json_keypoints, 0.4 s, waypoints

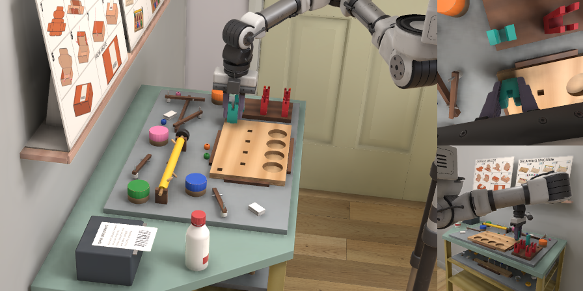R 679 42 57, 1 0 -100, -99 -17 -1, 26. Base. Camera 226 1707 953, 24 -83 -50, -95 -31 4
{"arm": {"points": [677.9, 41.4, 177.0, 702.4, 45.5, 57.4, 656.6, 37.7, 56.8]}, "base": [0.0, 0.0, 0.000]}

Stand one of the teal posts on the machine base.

{"arm": {"points": [680.0, 41.8, 156.2, 690.1, 43.5, 36.2, 669.2, 39.9, 36.3]}, "base": [0.5, 0.1, 0.001]}
